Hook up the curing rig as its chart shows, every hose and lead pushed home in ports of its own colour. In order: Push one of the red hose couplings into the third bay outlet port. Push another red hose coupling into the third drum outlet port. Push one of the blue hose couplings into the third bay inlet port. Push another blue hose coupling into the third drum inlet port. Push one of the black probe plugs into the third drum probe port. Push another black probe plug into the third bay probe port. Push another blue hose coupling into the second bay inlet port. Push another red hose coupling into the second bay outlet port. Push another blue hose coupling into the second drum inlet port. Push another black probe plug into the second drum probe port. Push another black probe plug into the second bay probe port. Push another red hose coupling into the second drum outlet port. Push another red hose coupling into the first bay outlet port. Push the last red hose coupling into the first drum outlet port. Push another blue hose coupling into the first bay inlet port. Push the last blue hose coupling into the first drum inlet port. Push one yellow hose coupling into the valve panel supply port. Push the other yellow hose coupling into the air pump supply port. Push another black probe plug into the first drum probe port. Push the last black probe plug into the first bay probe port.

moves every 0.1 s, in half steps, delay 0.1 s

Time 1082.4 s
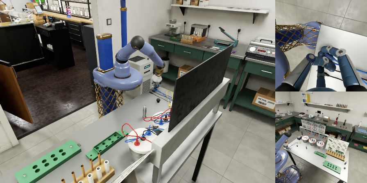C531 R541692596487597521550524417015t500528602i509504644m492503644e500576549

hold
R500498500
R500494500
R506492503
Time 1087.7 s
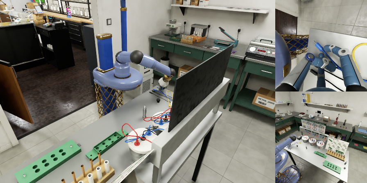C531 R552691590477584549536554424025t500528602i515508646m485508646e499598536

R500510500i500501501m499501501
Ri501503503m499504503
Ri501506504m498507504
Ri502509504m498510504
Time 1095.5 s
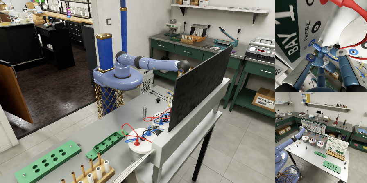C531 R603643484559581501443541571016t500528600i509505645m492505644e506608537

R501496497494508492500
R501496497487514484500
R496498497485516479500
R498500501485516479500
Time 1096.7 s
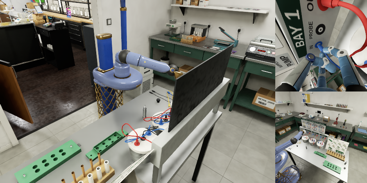C531 R603642483577551463483574566020t500528600i509510645m491510645e480594532

R513494482t500500502
R511494483
R508494485t500500499i491492495
Rm510491494
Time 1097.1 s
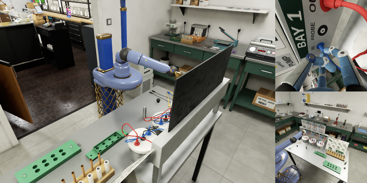C531 R604641482578549462484575565023t500528602i509513645m491512646e481593533

R503500494i491491495m511491494
R499504503
R495504507
R493502508t500500501
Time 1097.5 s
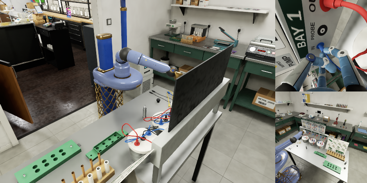C531 R604642483578549462485575565019t500528600i509508645m491508646e480592533

Rt500500502i489497495m512497494
R496498502
Rt500500502i487498494m512499494
Rt500500501i487498493m513499494
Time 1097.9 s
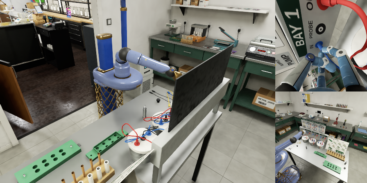C531 R604642483578549461485575564016t500528602i508506645m492506645e480592533

Rt500500498i504503499m496503499
Ri507504499m493504499
Ri508504499
Ri509504501m492504501
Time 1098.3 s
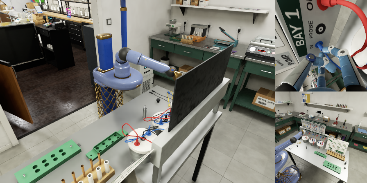C531 R603642484578549461485575564023t500528600i513509643m487509644e479592533

Ri504501502m497501502
Rt500500501i500499503m499499502
hold
Rt500500502m501499501
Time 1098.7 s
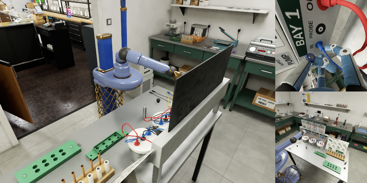C531 R603642484578549461485575564028t500528601i517510646m484510646e479592533

hold
hold
R482492514
R463484528502502499500
R442476553511504499500
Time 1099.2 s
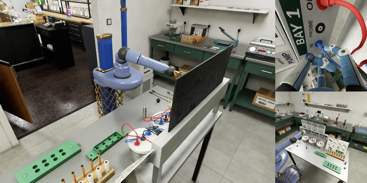C531 R600641486578549461486575565027t500528602i515509646m484509647e475590533

R429476572522508500500
R427480585536514500500
R430486586549518499500
R437490582561524500500
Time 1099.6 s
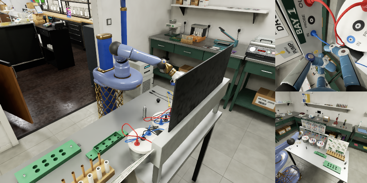C531 R585637502575556465494558581026t500528602i515509646m485509647e461581538

R445492576565530505500
R452494572568534505500
R459498568569536507500
R461500563568540510500
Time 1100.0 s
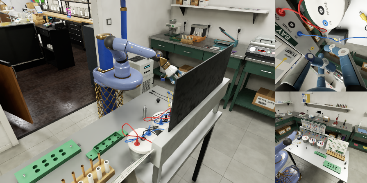C531 R574636517567571477516516597026t500528602i515509646m485509647e454574543

R464500561567544513500
R468502559565546516500
R471504558564548519500
R475506556561552522500
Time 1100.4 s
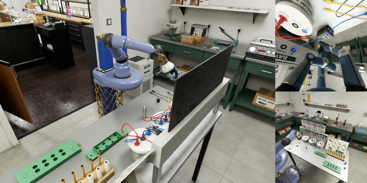C531 R568637528556582490543481588026t500528602i515509646m485509647e453572545

R477508555558554524500
R478508554554556526500
R480512553553556529500
R483514554550558532500
